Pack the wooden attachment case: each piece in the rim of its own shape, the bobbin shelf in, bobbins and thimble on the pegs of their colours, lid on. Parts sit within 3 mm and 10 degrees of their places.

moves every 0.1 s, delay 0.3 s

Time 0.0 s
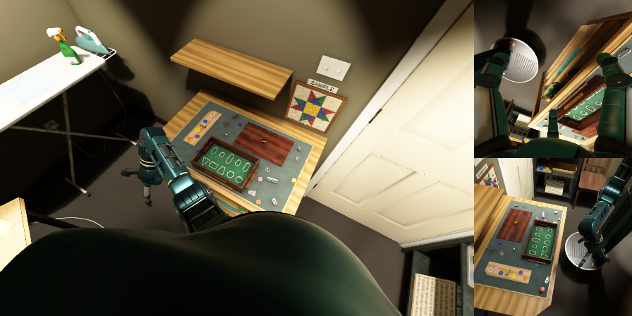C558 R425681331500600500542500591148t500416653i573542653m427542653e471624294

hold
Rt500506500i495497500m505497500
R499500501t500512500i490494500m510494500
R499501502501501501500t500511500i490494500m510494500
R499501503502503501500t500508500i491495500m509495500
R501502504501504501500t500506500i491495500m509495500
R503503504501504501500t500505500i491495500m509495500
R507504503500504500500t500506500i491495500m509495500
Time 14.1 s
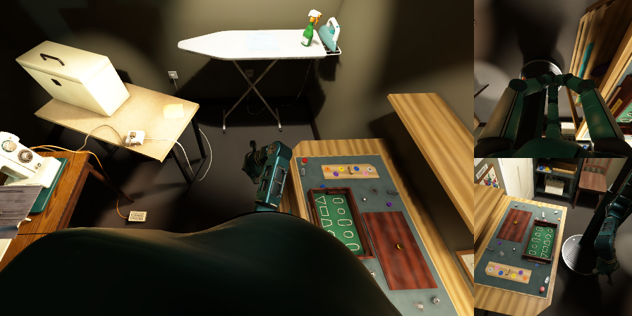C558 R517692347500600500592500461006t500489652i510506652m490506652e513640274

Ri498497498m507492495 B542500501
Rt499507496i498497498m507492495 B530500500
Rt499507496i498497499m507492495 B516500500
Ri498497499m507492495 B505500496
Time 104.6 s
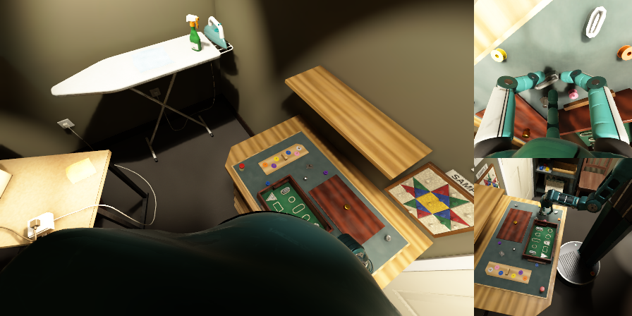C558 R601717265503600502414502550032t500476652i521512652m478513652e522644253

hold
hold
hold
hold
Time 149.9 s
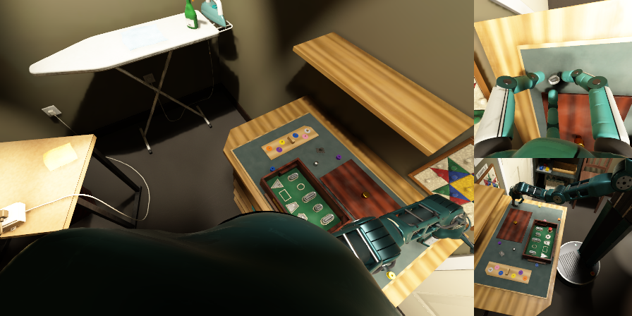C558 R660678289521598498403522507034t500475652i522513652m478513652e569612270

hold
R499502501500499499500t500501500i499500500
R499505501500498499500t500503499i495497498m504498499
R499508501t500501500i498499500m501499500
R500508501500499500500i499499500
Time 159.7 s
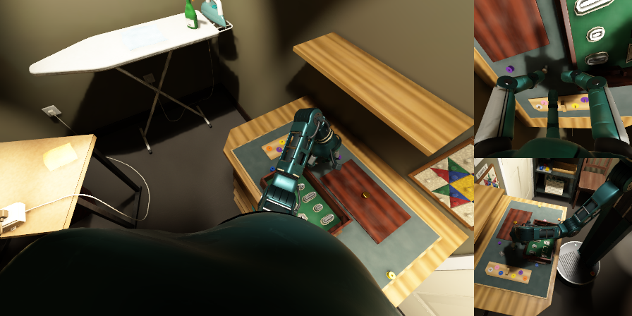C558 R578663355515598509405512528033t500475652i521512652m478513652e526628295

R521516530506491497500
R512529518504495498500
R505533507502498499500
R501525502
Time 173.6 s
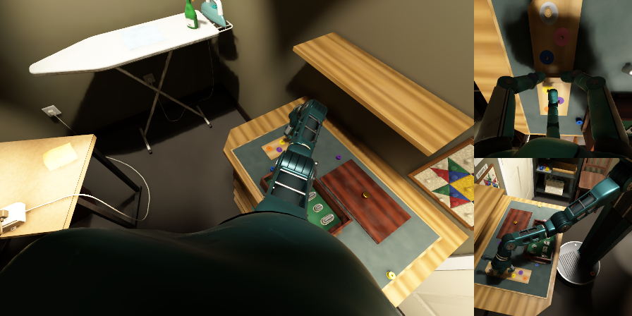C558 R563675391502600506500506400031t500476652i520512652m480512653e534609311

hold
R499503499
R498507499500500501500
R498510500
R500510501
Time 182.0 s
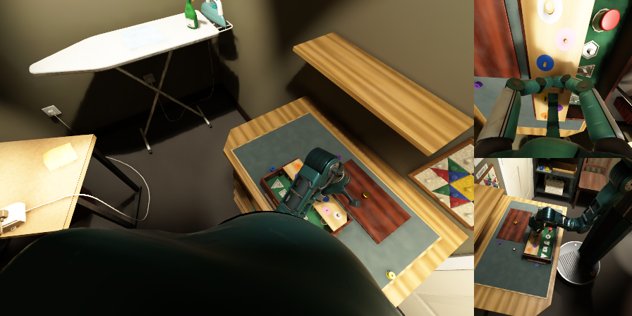C558 R571665319502600505400502494008t500492647i506503650m482511652e520642269

hold
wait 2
R498501499
R497503498
R498505499
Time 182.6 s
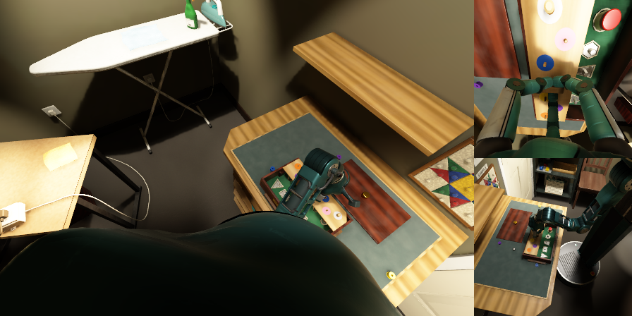C558 R571665319502600505400502495008t500492647i506503650m482511652e520642269

R499506500501500501500
R501509500
R502511500
R502511501
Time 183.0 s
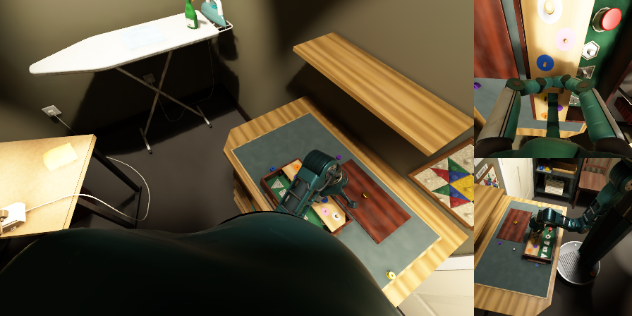C558 R570667319502600505400502495008t500492647i506503650m482511652e519642268

R501509501
R500509501
R500508500
R500506500
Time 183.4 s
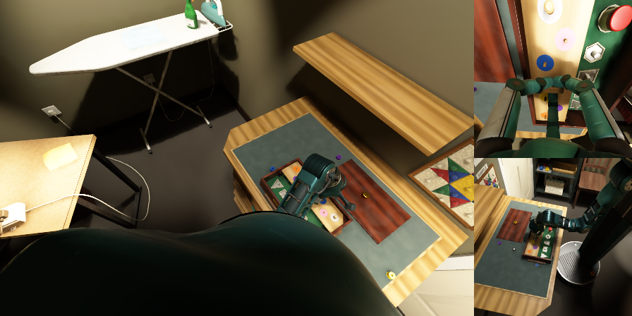C558 R571671319501600506400501495008t500492647i506503650m482511652e518642266

R500504499
hold
R499500500
hold
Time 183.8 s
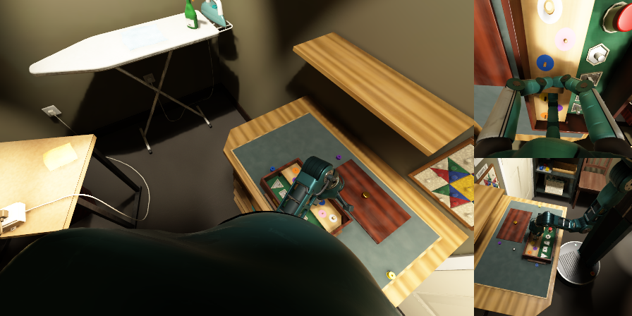C558 R571674319501600506400501495008t500492647i506503650m482511652e518643265

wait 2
Rt500505497i485491489m523487487
Rt500496501i497498496m512493494
Rt500485504i512507501m500500499
Rt500482505i517510503m495503500
Rt500484504i518510503m494503500
Rt500493502
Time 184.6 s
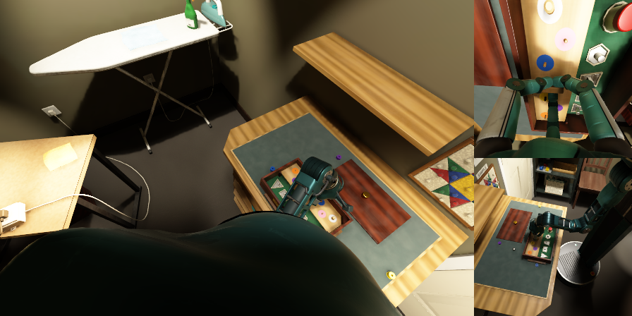C558 R571674319501600506400502495008t500491648i506504650m482511652e517643265

Rt500499500i504502500m498501500
hold
R501497500i499499500
R501491501
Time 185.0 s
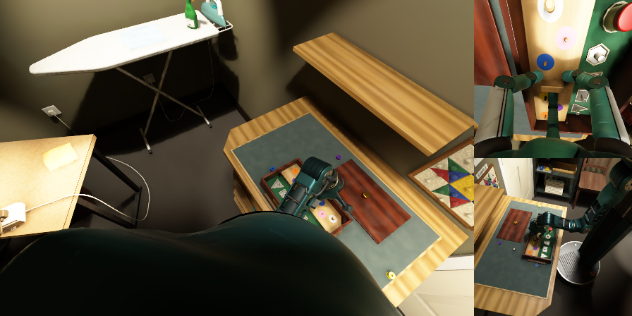C558 R571675319501600506400501495039t500472653i524514652m477513652e517643265

R502479506499500500500
R504465514499501500500
R510462527499504500500
R515471542498506501500
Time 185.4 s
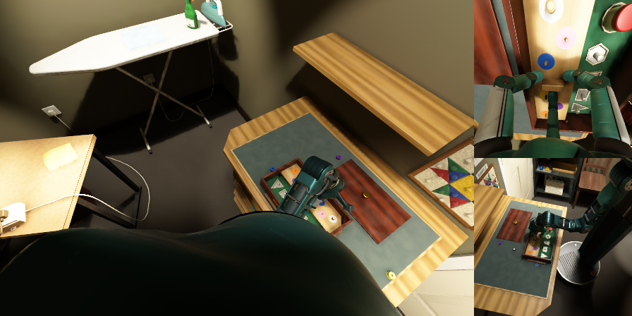C558 R571673319501600506400502495038t500473652i524514652m476514652e518643266

R518483553498508501500
R520493558498509501500
R520505555498509501500
R517517547499508500500
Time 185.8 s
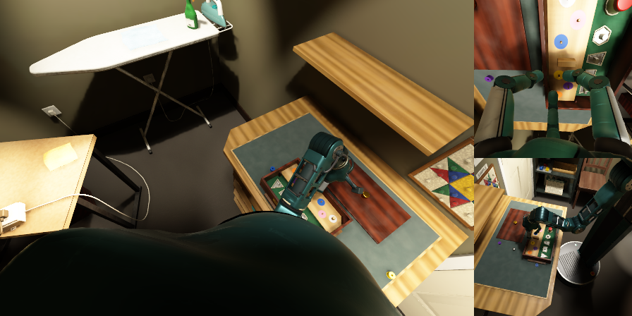C558 R575659330501600504400501500038t500473652i524514652m476514652e526636281

R512529535500506500500
R507541521500504500500
R503543510
R501531503
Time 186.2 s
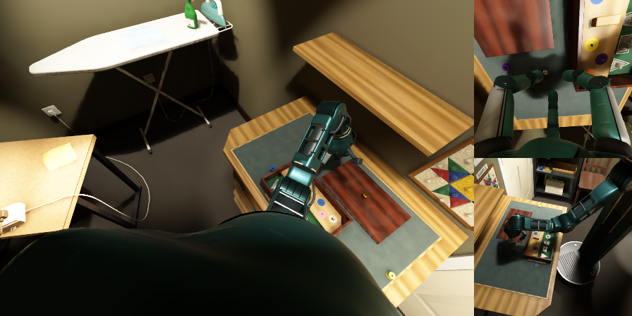C558 R583660353500600500401500513038t500473652i524514652m476514652e534621300

R500517500
hold
hold
hold
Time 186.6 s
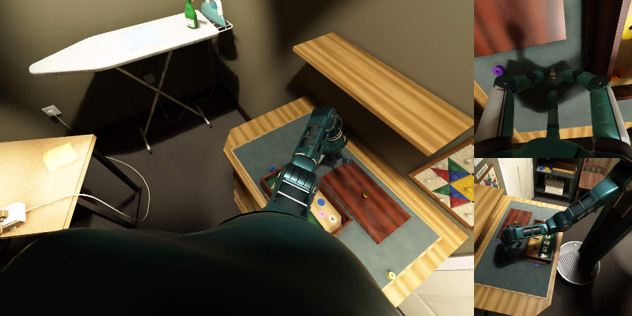C558 R585676359499600499401499516038t500473652i524514652m476514652e536616304

hold
hold
hold
hold
hold
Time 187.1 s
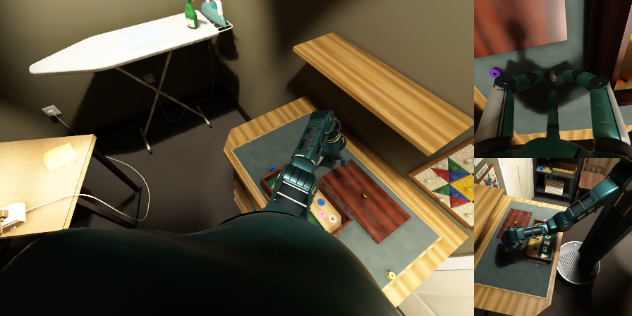C558 R585677359500600500401500516038t500473652i524514652m476514652e536616304

R499504500t500505500i497498500m504498500
R499507501
R499510501500500499500t500505500i496498500m504498500
R499510500t500504500i496498500m504498500
R499509499t500501500i499499500m501499500
R500506500t500505498i494497497m506496497
Rt500501500i499499500m502499500
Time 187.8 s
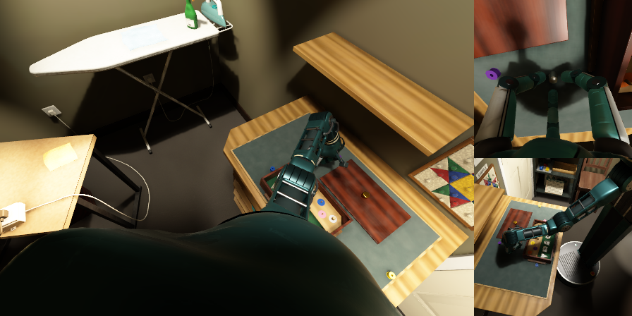C558 R585680359500600500401500516030t500478652i521512652m480512652e536616304

Rt500504498i496497498m505497498
Rt500508496i490494495m510494495
Rt500498501i501501501m498501501
Rt500499501i501500501m500500501
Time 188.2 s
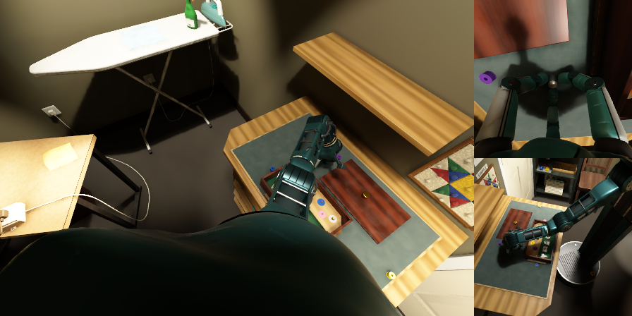C558 R584683359500600500401500516020t500482651i516509651m484509651e536616305

R500501500t500503500i497498499m504498499
Rt500506498i493496497m508496497
hold
R500499500
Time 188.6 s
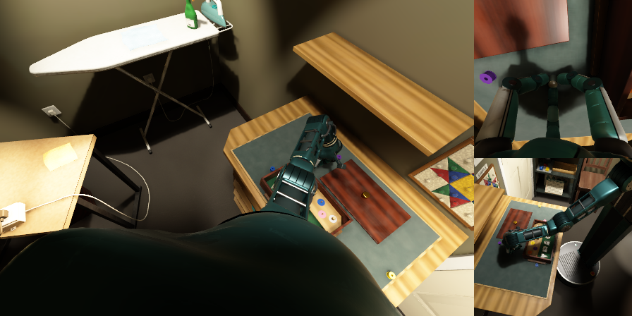C558 R584683359501600500401501516018t500482651i515509651m485508651e536616305

Ri495497498
R500499500
R500497499
R500495500m505497498
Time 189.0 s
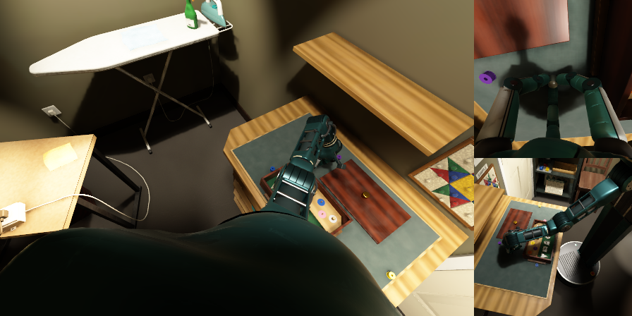C558 R584683359501600500401501516014t500484651i513508650m488507651e536616305

R500496500
R500497500
hold
R500499500
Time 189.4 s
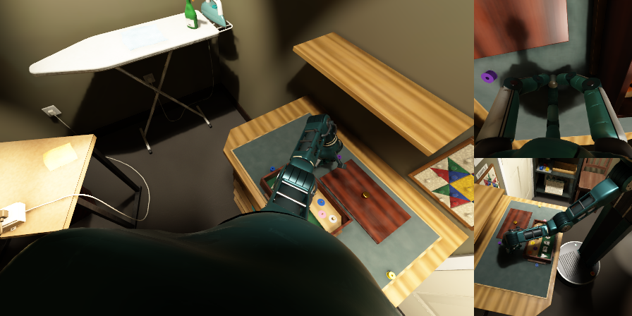C558 R584682359501600500401501516014t500484651i513508651m488507651e535616304

hold
hold
R500494497
R501487492
R501476480500499500500
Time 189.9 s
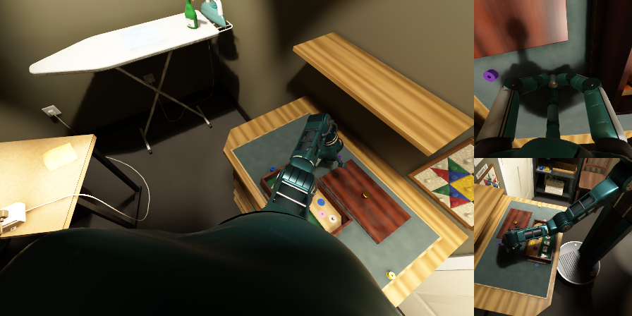C558 R584681359501600500401501516014t500484651i513508651m488507651e535616304

R500465469500498500500
R499465456
R500472445499498500500
R500484439
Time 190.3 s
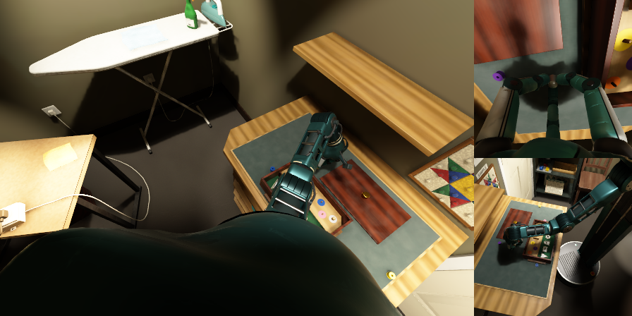C558 R585673353501600500401501515014t500484651i513508651m488507651e534621300

R501494438
R501500439
R500501439500501500500
R500500445500502500500
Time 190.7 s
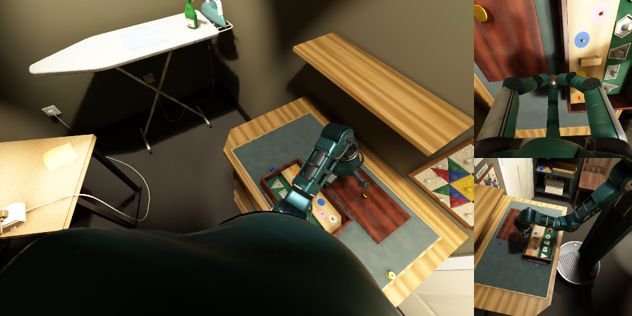C558 R585663330501600501401501513014t500484651i513508651m488507651e532632286

R500500455499502500500
R500506470499502500500
R500513485
R501515495
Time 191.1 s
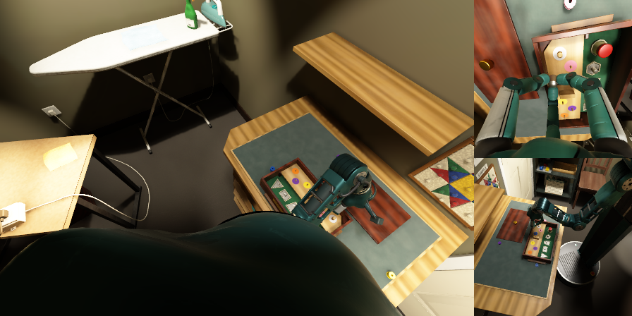C558 R585663306501600501401501515014t500484651i513508651m488507651e527640270

R500512499
R500508500
R500504500
hold
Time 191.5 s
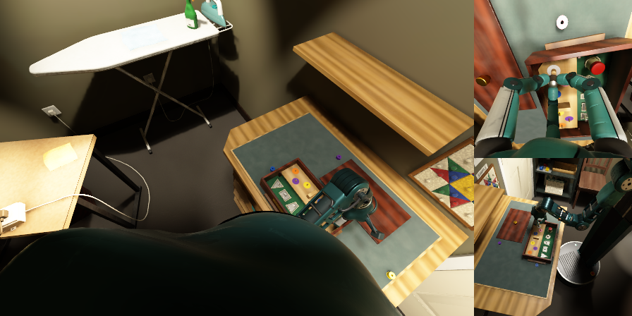C558 R585668299501600501401501516014t500484651i513508651m488507651e524642264

hold
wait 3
R500501499501500502500
R500502498502500503500
R500504498502500502500
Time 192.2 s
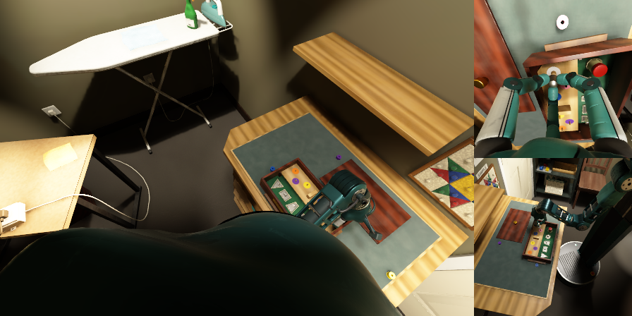C558 R585669299501600500401501516014t500484651i513508651m488507651e523642263

R500505499i496497498m505497497
R500507500
R500509501
R500508501
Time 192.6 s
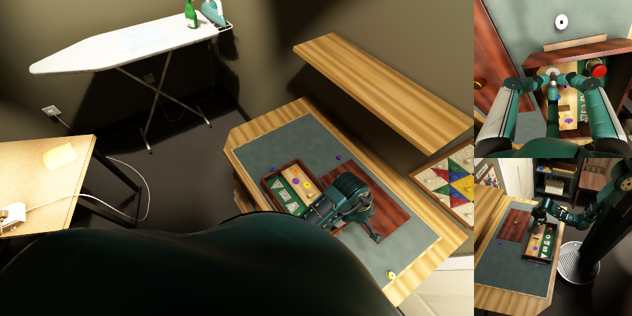C558 R585670299499600503401498516014t500484651i513508651m488507651e523642263

R500505500
R500503500
hold
hold
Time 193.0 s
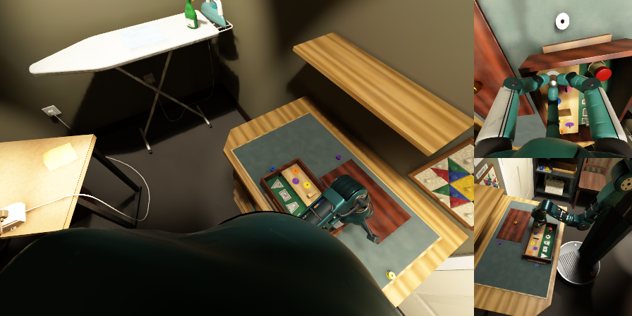C558 R585674299499600503401498516014t500484651i513508651m488507651e522643262

Rt500503499i497498499m504497498
R500501500t500501500i499499500m501499500
Rt500499500i501500500m499500500
R500499500t500499500i501501500m499501500
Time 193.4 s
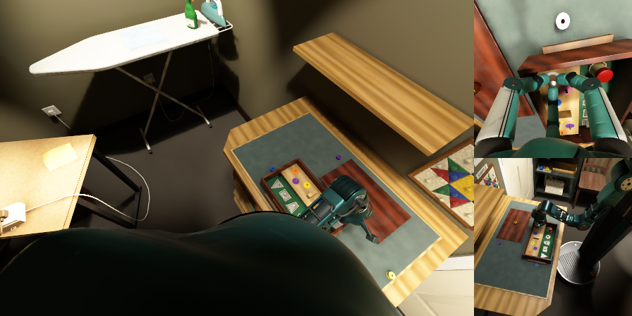C558 R585674299499600503401498516014t500484651i513508651m488507651e522643262

R500495500t500498500i502501500m498501500
R500488502t500497500i502501500m498501500
R503477508500496500500t500497500i502501500m497502500
R507470516500492500500t500496501i503502501m496502501
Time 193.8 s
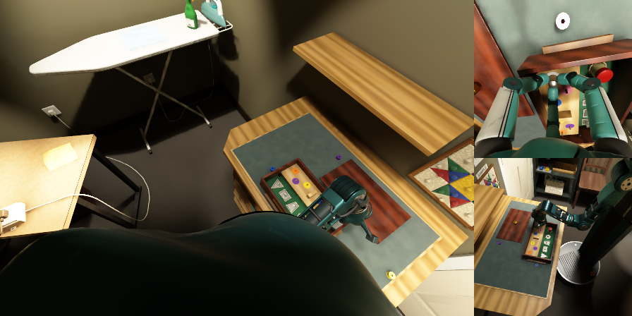C558 R585674299499600503401498516016t500483651i515508651m486508651e522643262

R512475529499486500500i503502501m496502501
R516485541499481499500t500497501m497502501
R519493549499477499500
R520498551499477499500i501501500
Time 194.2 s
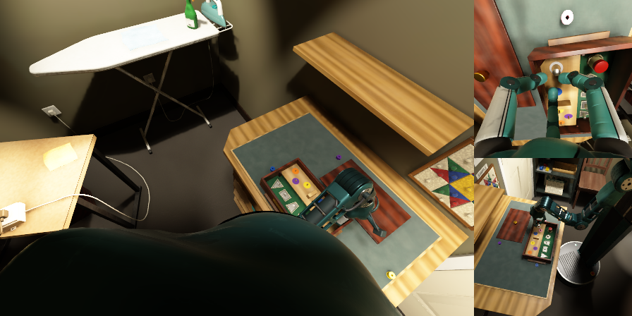C558 R587665302499600503401498510023t500480652i517510651m483510651e526641266

R518499545500480499500m499501500
R515500536501484499500
R510500524501489499500i501500501
R504500512
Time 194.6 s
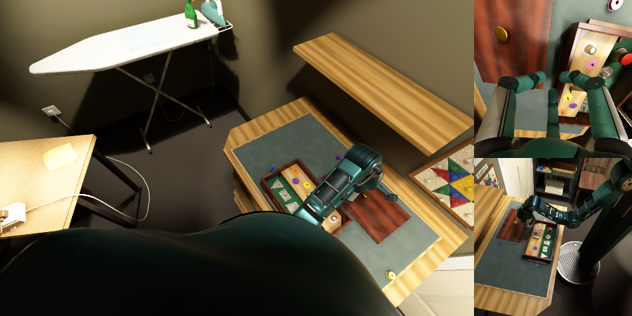C558 R594661322499600500402499479028t500477653i519511652m481511652e535634277

R501500504
R501500500500499500500
hold
R500500500
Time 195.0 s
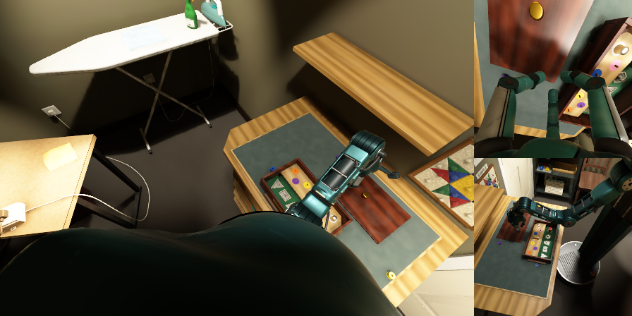C558 R598661333500600500407500463030t500477653i520512653m480512652e540630283

hold
hold
hold
Re501504501
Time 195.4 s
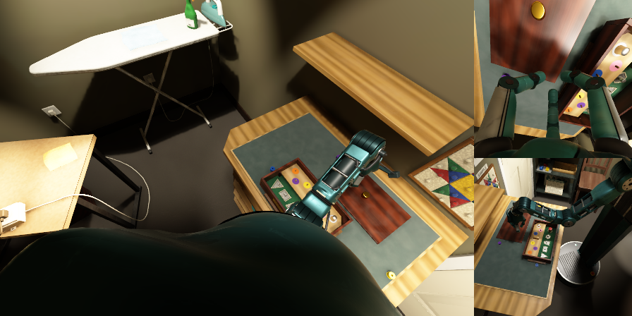C558 R599661333500600500408500462030t500477653i520512653m480512652e540629283

R500499500e502507502
Re503510503
Re504511504
Re505513505
Re505513505
